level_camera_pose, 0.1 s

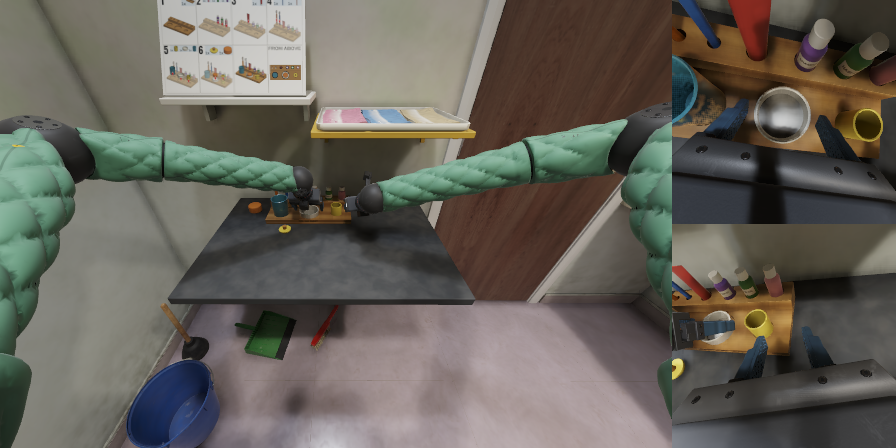R 66 428 727, -20 57 79, 97 0 25, 49. L -110 465 776, 3 82 57, 100 0 -5, 94. Base. Head 0 34. Camera 515, 0 58 82, 100 0 0
R517607432480557579597500525049 L473616444503582557600500495094 B500500500 E500500

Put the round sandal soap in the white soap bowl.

L472611441503582557600500495090
